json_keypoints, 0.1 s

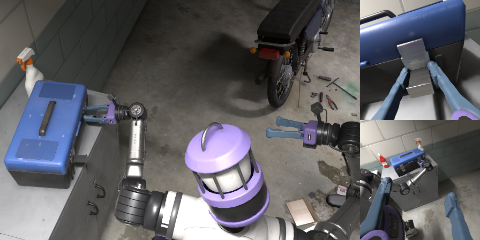R 348 -89 440, 20 91 -37, 84 -35 -41, 100. L 489 594 90, -16 97 -20, 99 17 0, 31. Camera -368 133 1242, 63 6 -77, 22 -97 10
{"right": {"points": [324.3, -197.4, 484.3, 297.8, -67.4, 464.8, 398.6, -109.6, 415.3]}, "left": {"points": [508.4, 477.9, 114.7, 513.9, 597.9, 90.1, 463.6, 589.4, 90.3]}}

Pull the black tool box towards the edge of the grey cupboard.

{"right": {"points": [323.9, -197.7, 484.4, 297.4, -67.7, 464.9, 398.3, -109.9, 415.5]}, "left": {"points": [490.7, 456.0, 115.7, 500.8, 574.9, 91.1, 459.6, 571.2, 91.3]}}
